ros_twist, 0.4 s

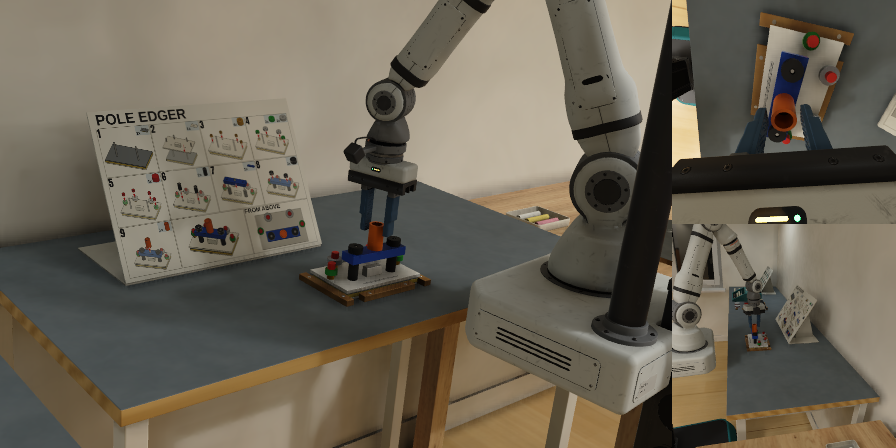R 396 154 113, 0 0 -100, 98 18 0, 36. Base. Camera -563 1262 614, 65 -68 -33, -70 -71 8

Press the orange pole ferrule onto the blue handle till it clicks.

twist: {linear: {x: -0.009, y: 0.049, z: 0.167}, angular: {x: 0.00, y: 0.00, z: 0.00}}
gripper: {position: 0.060}
cmd_vel: {linear: {x: 0.000, y: 0.000}, angular: {z: 0.000}}
